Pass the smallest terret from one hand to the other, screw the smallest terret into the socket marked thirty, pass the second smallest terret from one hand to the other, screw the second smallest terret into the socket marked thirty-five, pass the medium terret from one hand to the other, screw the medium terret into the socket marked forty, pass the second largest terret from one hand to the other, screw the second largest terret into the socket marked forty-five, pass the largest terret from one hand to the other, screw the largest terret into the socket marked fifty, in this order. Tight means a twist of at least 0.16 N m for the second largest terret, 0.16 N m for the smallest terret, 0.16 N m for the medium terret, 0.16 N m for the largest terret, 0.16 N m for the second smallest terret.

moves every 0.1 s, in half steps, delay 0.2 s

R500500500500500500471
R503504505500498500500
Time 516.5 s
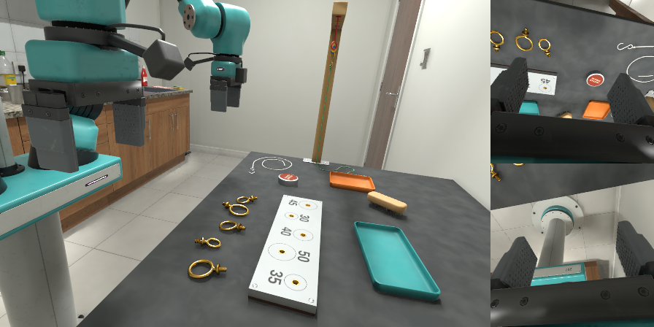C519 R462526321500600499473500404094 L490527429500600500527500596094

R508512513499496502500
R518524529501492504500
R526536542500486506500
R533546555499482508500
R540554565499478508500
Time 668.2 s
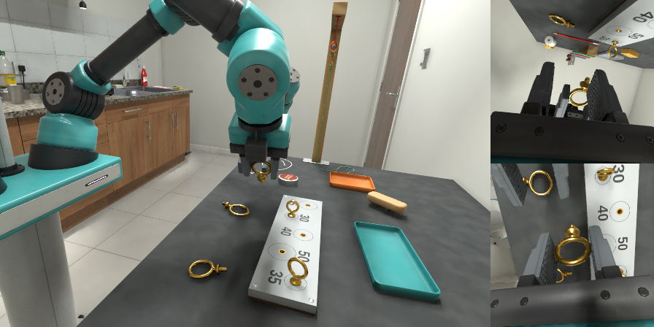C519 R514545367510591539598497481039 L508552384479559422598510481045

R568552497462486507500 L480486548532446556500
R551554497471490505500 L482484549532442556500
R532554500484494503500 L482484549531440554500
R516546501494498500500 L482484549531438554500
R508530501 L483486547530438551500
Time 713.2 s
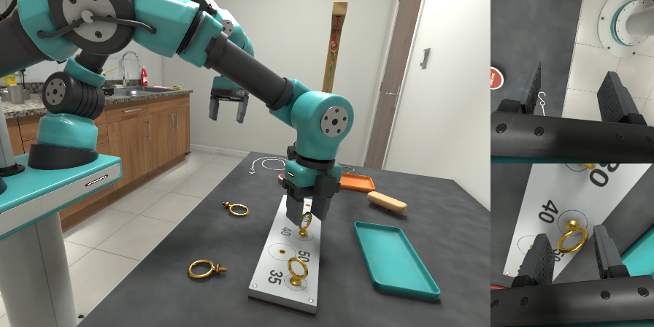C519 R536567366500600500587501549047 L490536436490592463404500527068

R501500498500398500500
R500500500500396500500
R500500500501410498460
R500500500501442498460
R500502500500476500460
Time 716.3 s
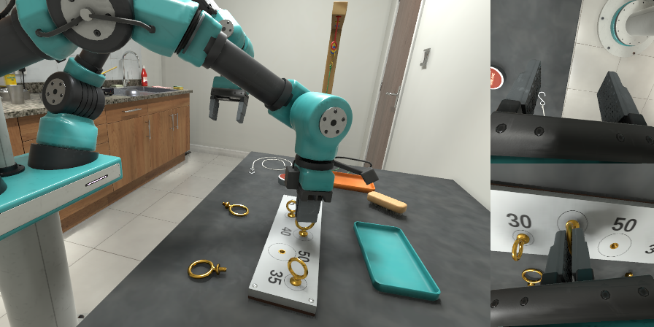C519 R536568366501600500493500400005 L490536436490592463404500527068

R500500500501604503500
R500500500501606503500
R500498500501606503500
R500498500501604503500
R500498500502604501500
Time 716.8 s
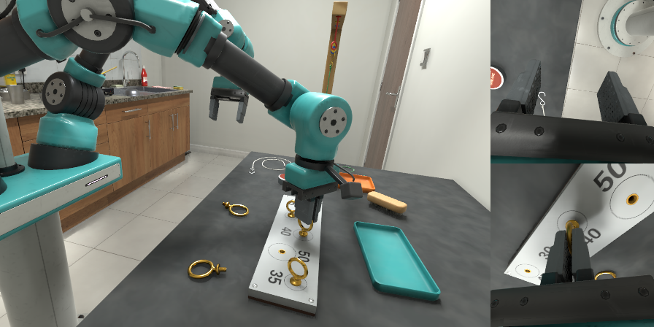C519 R536568366500600499412500453005 L490536436490592463404500527068

R500498500500602500500
R500498500500604500500
R500498500500606500500
R500498500500604500523
R500498500500580500500
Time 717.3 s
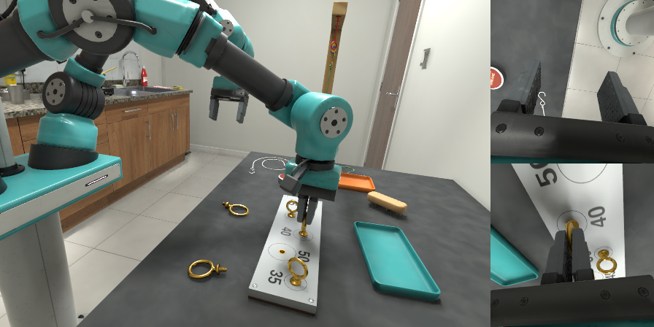C519 R536568366500600500412500548005 L490536436490592463404500527068

R500498500500542500500
hold
R500500500500502500500
hold
hold
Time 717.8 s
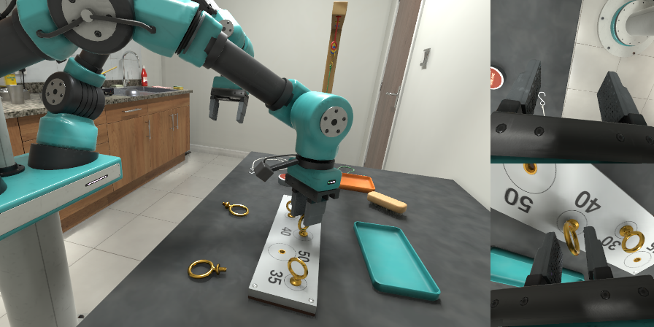C519 R536568366500600500453500588028 L490536436490592463404500527068

R500502500500456500519
R500502500500412500500
R500500500500398500500
R500500500502396501500
R500500500502396501500
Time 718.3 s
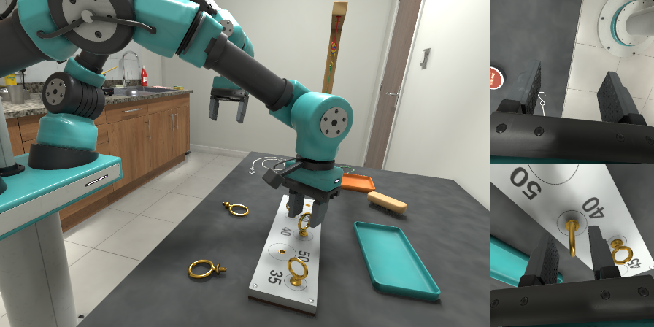C519 R536568366500600500421500561042 L490536436490592463404500527068

R500500500500394500500
R500500500501396498500
R500500500501396498500
R500500500500396500500
R500500500500398500500
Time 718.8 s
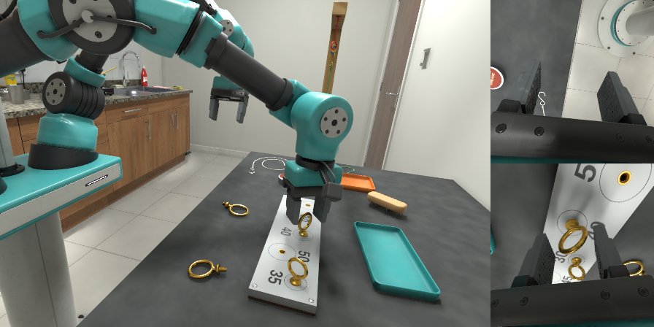C519 R536568366500600500406500466047 L490536436490592463404500527068

R500500500502396501500
R500500500502396501500
R500500500500396500500
R500500500501396498500
R500500500501396498500
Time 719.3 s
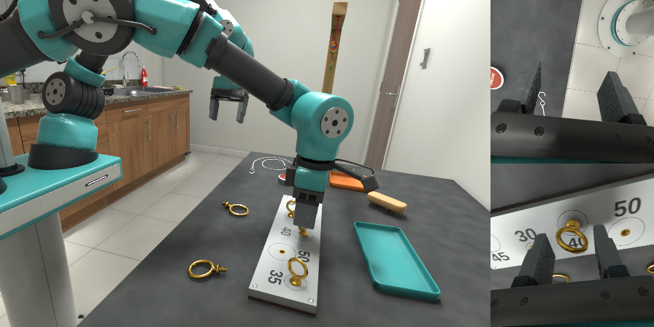C519 R536568366499600500477500403047 L490536436490592463404500527068

R500500500500396500500
R500500500500396500500
R500500500500396500500
R500500500500396500500
R500500500502396501500
